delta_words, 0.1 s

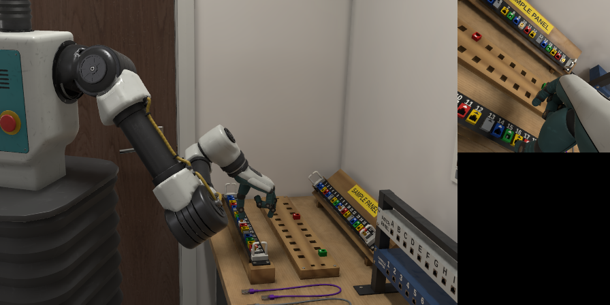R 78 549 1320, 0 100 1, 99 0 16, 39, tips 16 8 124, 15 81 125, 6 43 74, -10 40 66, -22 39 60. Base. Camera 677, 0 28 96, 100 -1 0

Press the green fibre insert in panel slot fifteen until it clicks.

R left 22 up 38 near 4 tipaway 0 close 4t500504500i500500500m500500499r500500500l500500500 B500500500
